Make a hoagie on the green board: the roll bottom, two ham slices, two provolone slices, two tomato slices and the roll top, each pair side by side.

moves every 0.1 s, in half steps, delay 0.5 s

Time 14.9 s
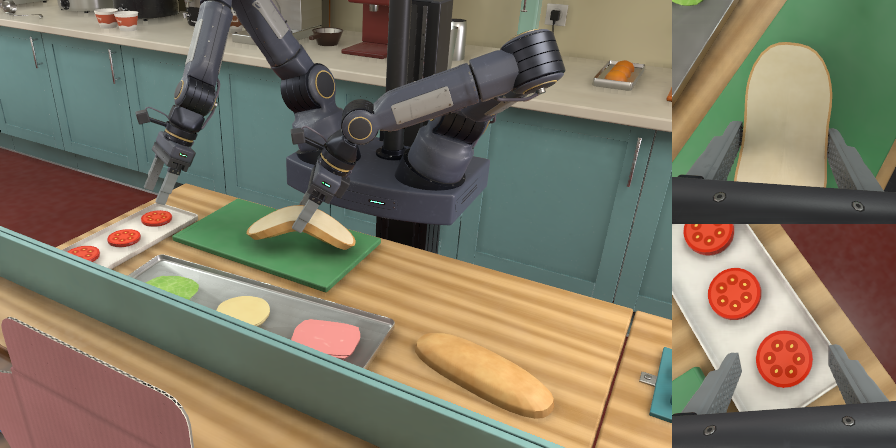C527 R402645566458587475449500586077e440536632 L481641532451587506513500599072e583565524

L479536522500522500500
L488542512500512500500
L497542505
L502538502
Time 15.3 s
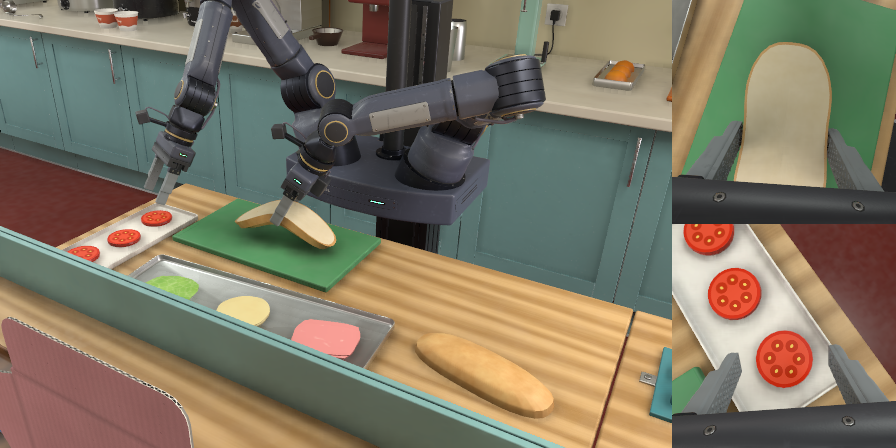C527 R402645566458587475449500586077e440536632 L473642539455587519539500592072e574574519

L504530501500500500532
L502516502
hold
hold
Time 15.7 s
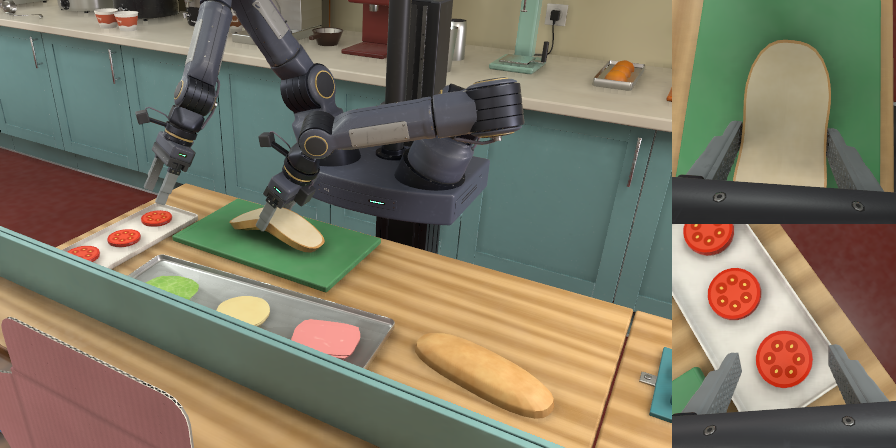C527 R402645566458587475449500586077e440536632 L469650543459587525552500586072e568581516

hold
hold
hold
hold
